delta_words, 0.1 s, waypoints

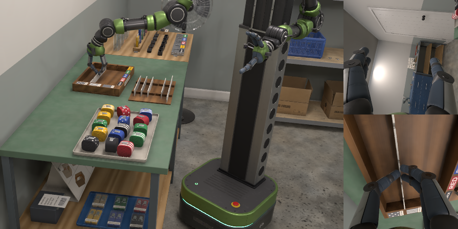R -319 799 2070, 11 99 -2, 98 -12 -15, 0, tips 0 -9 145, 12 7 147, -12 7 147. L 326 503 1606, -64 -18 -75, -11 98 -14, 126, tips 0 75 145, 12 -74 147, -12 -74 147. Base. Camera 845, 3 44 90, 100 -7 0

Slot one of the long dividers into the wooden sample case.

R right 3 up 23 near 1 open 8t500495500i500505500m500505500 L right 0 tipaway 0 B500500500
